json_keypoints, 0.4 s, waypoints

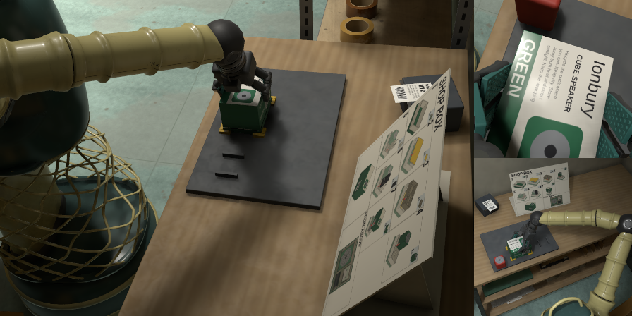R 678 -176 94, 9 47 -88, 98 -18 1, 89. Camera 814 -1223 928, -12 70 -71, 99 7 -10
{"arm": {"points": [666.8, -232.4, 199.3, 624.1, -166.0, 93.9, 731.3, -185.1, 94.6]}}

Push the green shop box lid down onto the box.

{"arm": {"points": [666.3, -233.7, 194.4, 624.4, -167.2, 89.1, 729.9, -186.0, 89.7]}}
